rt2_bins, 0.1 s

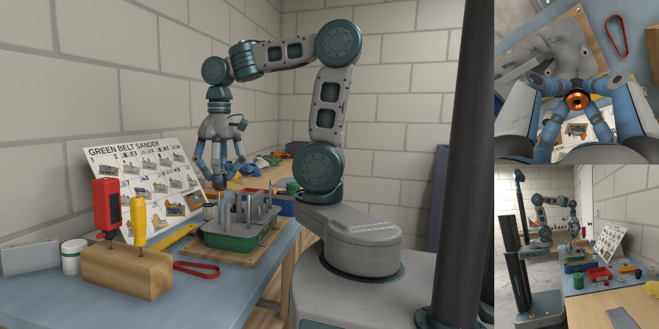R 419 -122 202, 0 0 -100, 96 27 0, 30, tips 0 -22 156, 23 0 156, 0 27 157, -26 0 157. Base. Camera 61 627 370, 35 -92 -17, -94 -35 1

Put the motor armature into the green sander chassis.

0 128 128 126 128 128 128 230 128 128 128 128 128 128 128 128 128 128 128 128 128 128 128
